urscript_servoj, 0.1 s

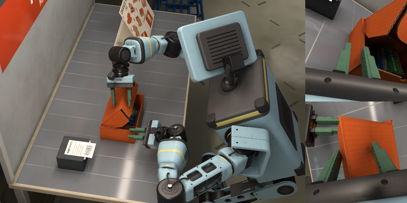R joints 138 8 -83 59 121 -84 -34, 587 52 974, -14 49 -86, 99 2 -15, 57. L joints 123 48 -98 142 10 -84 113, 527 139 887, 93 -16 -33, -5 -95 32, 20. Torso joints 265. Base. Camera 359 1261 2213, 6 -71 -70, -99 -14 6
servoj([2.4138, 0.1409, -1.4552, 1.0307, 2.1150, -1.4742, -0.5997]) # right
rq_move(123) # right
servoj([2.1532, 0.8338, -1.7155, 2.4868, 0.1790, -1.4694, 1.9702]) # left
rq_move(209) # left
set_torso([0.265])
set_base([0.000, 0.000, 0.0000])

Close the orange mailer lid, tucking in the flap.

servoj([2.4123, 0.1416, -1.4561, 1.0282, 2.1152, -1.4751, -0.6009]) # right
rq_move(125) # right
servoj([2.1497, 0.8281, -1.7216, 2.4798, 0.1902, -1.4639, 1.9654]) # left
set_base([0.000, 0.000, -0.0003])
